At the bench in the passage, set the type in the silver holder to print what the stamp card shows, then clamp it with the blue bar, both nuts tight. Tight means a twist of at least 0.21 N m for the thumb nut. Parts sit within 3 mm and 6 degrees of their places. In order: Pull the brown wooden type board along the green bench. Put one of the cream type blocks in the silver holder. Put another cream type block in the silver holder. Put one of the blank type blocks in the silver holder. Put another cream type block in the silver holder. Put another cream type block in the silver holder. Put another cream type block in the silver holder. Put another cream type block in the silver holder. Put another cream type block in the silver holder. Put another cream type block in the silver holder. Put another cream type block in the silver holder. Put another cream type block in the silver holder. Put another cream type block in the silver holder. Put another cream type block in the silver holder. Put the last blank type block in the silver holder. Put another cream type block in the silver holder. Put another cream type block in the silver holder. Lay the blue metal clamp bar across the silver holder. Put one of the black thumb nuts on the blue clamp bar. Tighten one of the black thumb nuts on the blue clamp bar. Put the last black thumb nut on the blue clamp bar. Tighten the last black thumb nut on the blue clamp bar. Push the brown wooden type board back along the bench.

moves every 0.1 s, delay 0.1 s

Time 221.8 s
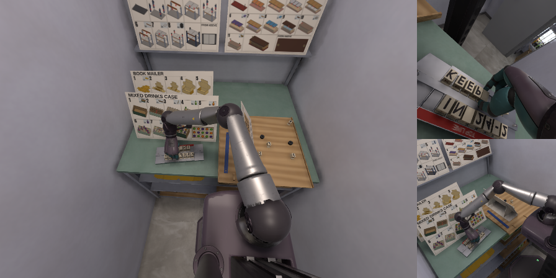C557 R453700350499600500508500400013t515527625i516563626m506545563r490543556l478542551e519608346 E503557

Ri500503500m500500501
Rt500501500m500499505r500500503l500500503
Rt500501500i499502500m500498507r500499504l501498505
R501496499m500499507r500497507l501497506
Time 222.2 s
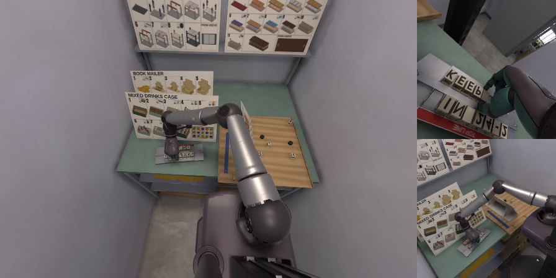C557 R453700350499600500508500400017t515524625i516567626m506545564r490543556l478542552e519608346 E503557

R501491499m500500505r500498504l500499503
R501480499500497500500t500498500i500502500m500501504r500500502l500500502
R501469499500491500500m500500502r500500502l500500502
R503460499500482500500m500500502
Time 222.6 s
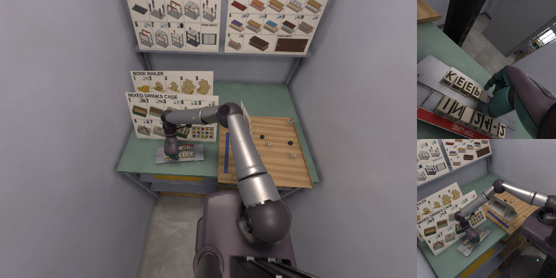C557 R453697350499600500509500400017t515525625i515569626m506543572r490541562l478540557e520606346 E503557

R505457499501471500500r500500502
R509459499501463501500r500500502l501500501
R512463500501458501500
R517470500500457501500r500499501
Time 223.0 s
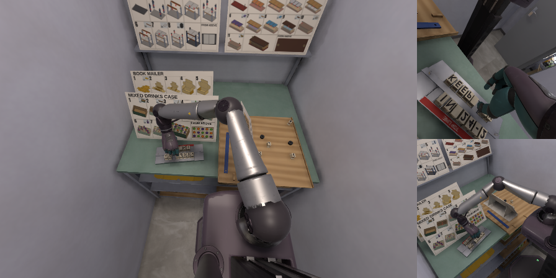C557 R454683350499600500538501407019t515523624i515571626m506543574r490541565l478540559e517598344 E503557

R522477501500457501500
R527485503500457501500
R531490505500457502500
R534495507500457502500
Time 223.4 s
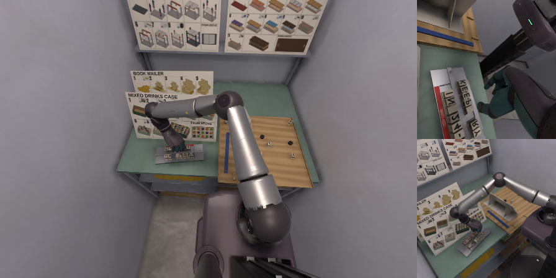C557 R461674351497600499579502439019t515523624i515571626m506543574r490540566l479540559e517590343 E503557

R538499509499457501500
R543504512499457501500
R547506516498458501500
R552507521498458500500
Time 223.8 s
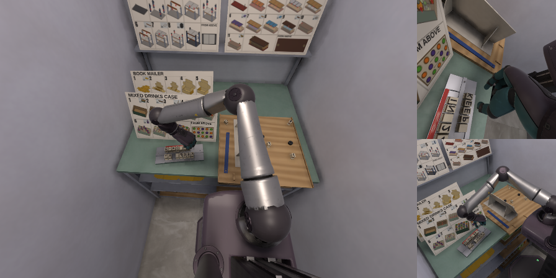C557 R474674354495600496599504487019t515523624i515571626m506543574r490540566l479540559e526583342 E503557

R556508525498459499500
R559507530499460498500
R561507535499461498500
R561506540499462497500
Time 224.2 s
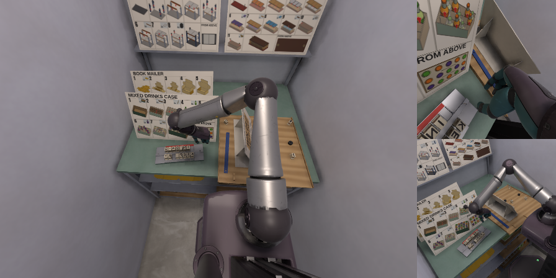C557 R492677363499600492593504537019t515523624i515571626m506543574r490540566l479540559e541576341 E503557

R561506543499463497500
R558506545499463496500
R554506548500463495500
R547507549500461494500e539501488
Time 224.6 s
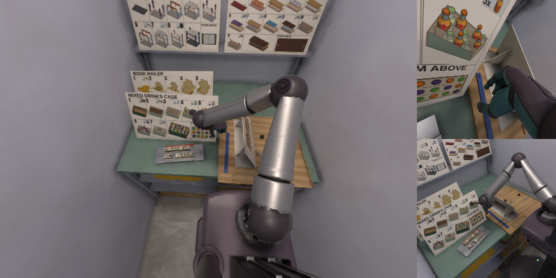C557 R513679378506599491567502574019t515523624i515571626m506543574r490540566l479540559e558572336 E503557

R540507550500460494500
R530508547500459493500
R519509544500458493500
R509510539501458493500
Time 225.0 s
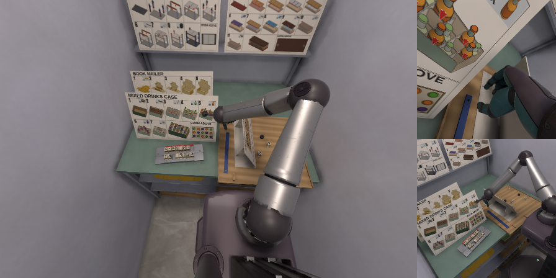C557 R528682396518598496525500597019t515523624i515571626m506543574r490540566l479540559e570572333 E503557

R501511536501458493500e508513503
R497511531502460493500e505514505
R493511526502464493500e501513506
R492509520503469495500
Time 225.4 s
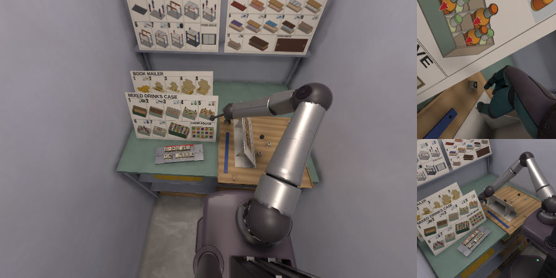C557 R530686409527596507474500597019t515523624i515571626m506543574r490540566l479540559e573576333 E503557

R492508515502475496500
R494506510502481498500
R496505505501487499500
R498503501501492500500
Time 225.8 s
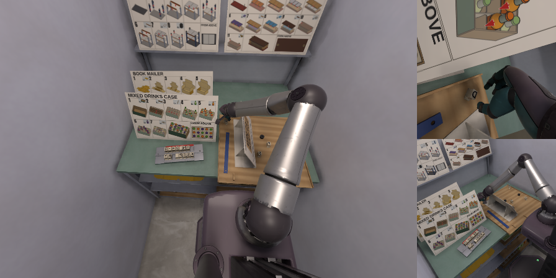C557 R528689416528594518444501583019t515523624i515571626m506543574r490540566l479540559e571578335 E503557

R500501500
hold
hold
hold
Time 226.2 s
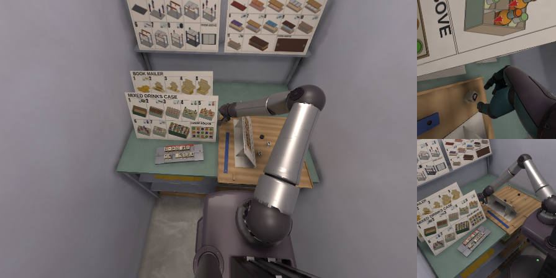C557 R527690416527594521438500579019t515523624i515571626m506543574r490540566l479540559e571579335 E503557

hold
R501508499
R502517499
R503524499e509525506
R503523499e510526505
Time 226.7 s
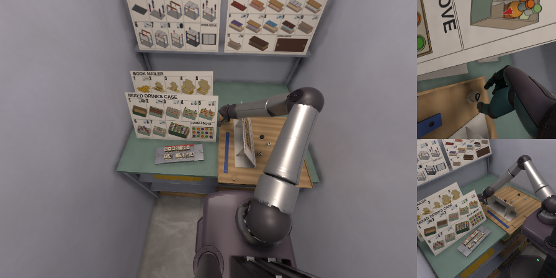C557 R527694417527594521438500579019t515523624i515571626m506543574r490540566l479540559e572581336 E503557

R502518499e507521504
R500513499e504515503
R500507499e502509502
Re501505501
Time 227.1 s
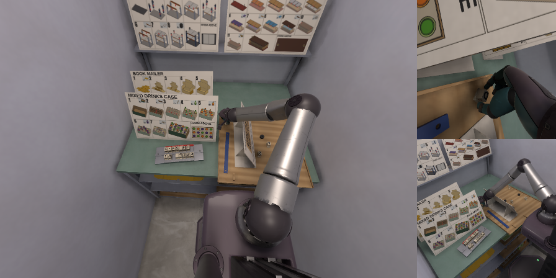C557 R528700416527594521438500579019t515523624i515571626m506543574r490540566l479540559e575589337 E503557

R501501499
hold
Rt500505500i500494500
hold
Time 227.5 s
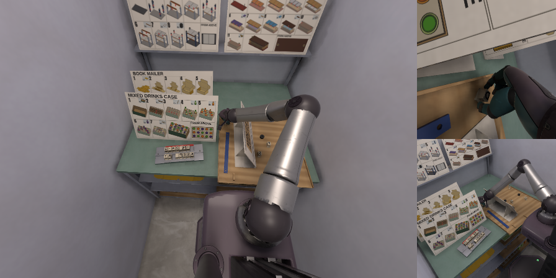C557 R528701417527594521438500579019t515523624i515570626m506543574r490540566l479540559e575590337 E503557

Rt500505500i500493500
Rt500505500i500494500
Rt500502500i500498500
Rt500507498i501492497r500500499
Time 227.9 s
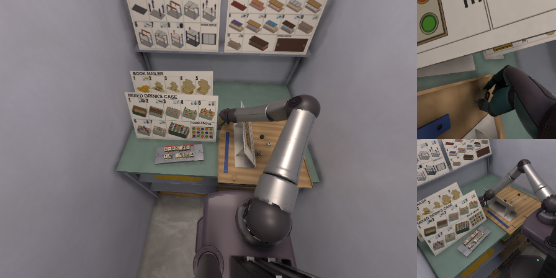C557 R528701417527594521438500579011t515528625i515564626m506543574r490540566l479540559e575590337 E503557

Rt501513496i502485495m500500497r500500497l500500497
Rt502518494i503481493
R500498499t502519494m500500497r500500497
R500495498t502519494i503481494m500500497r500500497l501500498
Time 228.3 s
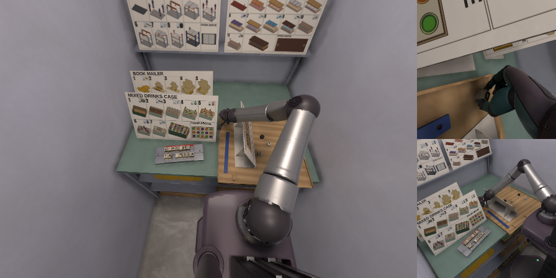C557 R528701417527594521438500579009t515529624i515562625m506544571r490540563l479540557e575590337 E503557

R500490498m500500497l501501498
R500483499m500500497r500500497l501501498
R500478499i503481493m500500497r500500497l500500498
R500475499e491476495
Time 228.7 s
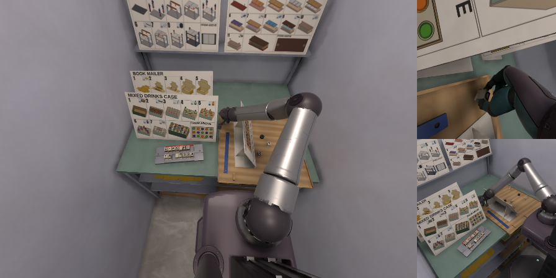C557 R528697416527594521438500579009t515529624i515562626m507544568r490540560l479540554e575587337 E503557

R500477499m500500497r500501498l500500498e492479495
R501485499
R501493499m500500497r500501498l500501498
hold
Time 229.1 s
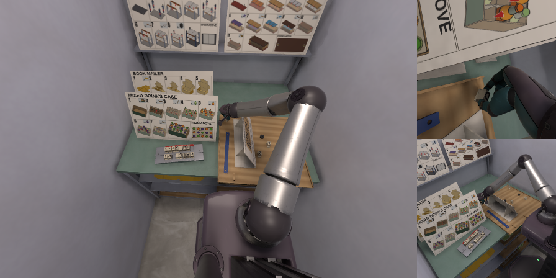C557 R528690417527594521439500579009t515529624i515562626m507544565r490541558l479540552e572580335 E503557

R500499499
Rm500501499r499502499l500501499
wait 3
R500500498
hold
hold
R500499499
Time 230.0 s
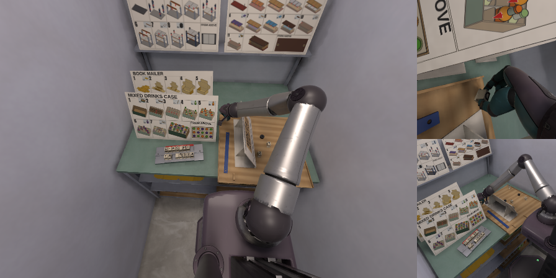C557 R528690416527594521438500579010t515529624i515562626m507545562r490543556l478542551e572579335 E503557

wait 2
R502497495500502500500
R505494488499504501500
R509488475499507501500
R511484462499508501500e523485480
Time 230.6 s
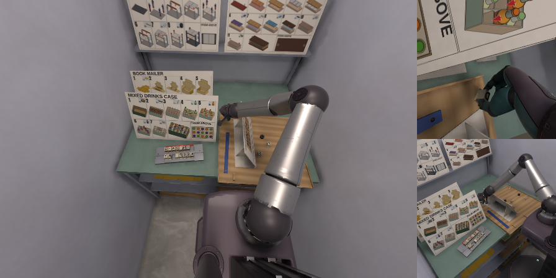C557 R529689414527594520441500581010t515529624i515562626m507545562r490543556l478542551e573578334 E503557

R510479446499510501500e528481474
R505478435498511502500e526478471
R493479429499512501500e516478475
R479483429499512500500e502482486
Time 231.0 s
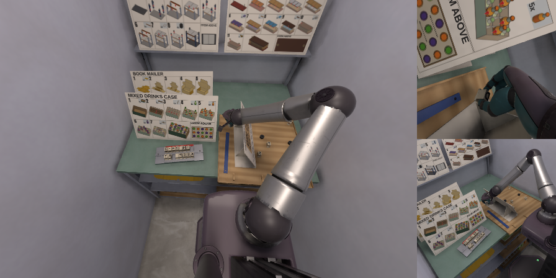C557 R531683396527595515451500587010t515529624i515562626m507545562r490543556l478542551e582572326 E503557

R461488434499511499500e485489502
R449493441499511498500e470496518
R438498449500510498500e454506531
R433501455501510498500e442513538
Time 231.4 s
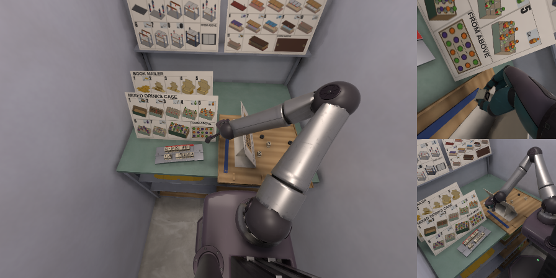C557 R518679373530595511464501593010t515529624i515562626m507545562r490543556l478542551e580568324 E503557

R429504461502509498500e431520540
R427506465502508497500e423525537
R425509470503508498500e418529532
R424511473503508498500e415532524
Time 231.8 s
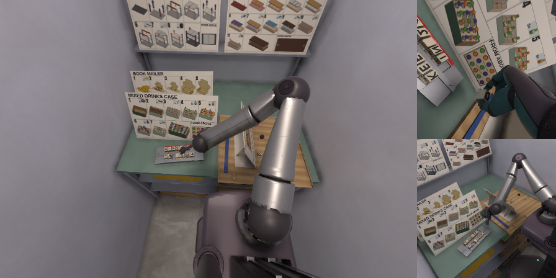C557 R494680360533594510474499596010t515529624i515562626m507545562r490543556l478542551e558573337 E503557

R424512477505507499500e415533516
R426513481506507500500e417534507
R431513485507506501500e424532499
R438514488506505501500e434530494
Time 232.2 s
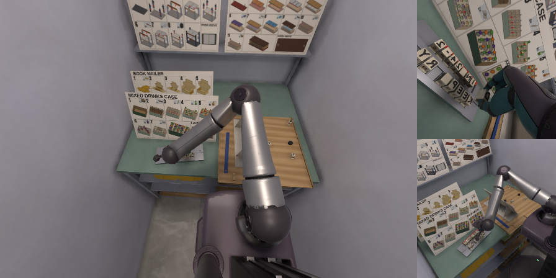C557 R468685352535593512483494598010t515529624i515562626m507545562r490543556l478542551e529585344 E503557

R449512492506504501500e446526491
R460510494505504501500
R473507497504503501500
R483504498503502501500
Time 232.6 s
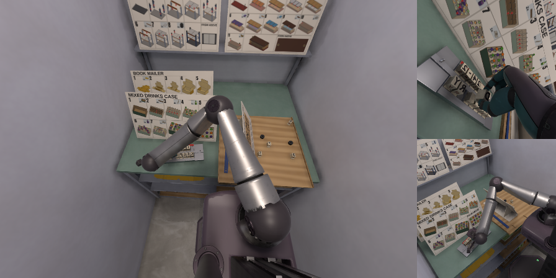C557 R450689350535592516488487598010t515529624i515562626m507545562r490543556l478542551e509594341 E503557

R492502499
R497500499
hold
hold
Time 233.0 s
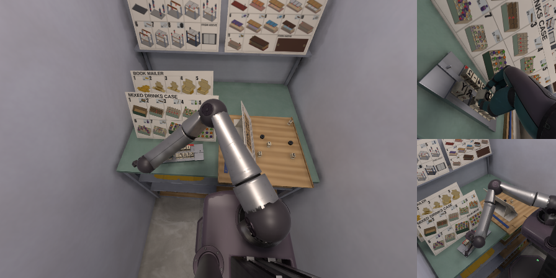C557 R447690350535592518490485598010t515529624i515562626m507545562r490543556l478542551e504596339 E503557

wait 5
R501506499500501501500
R501513499
R502517499
R502516499
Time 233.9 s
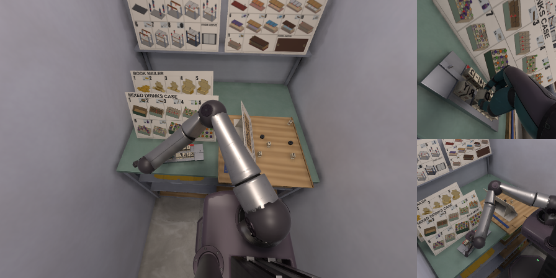C557 R446692350534592517490485598010t515529624i515562626m507545562r490543556l478542551e503598339 E503557

R502512499
R501508499
R500505499
R500504499
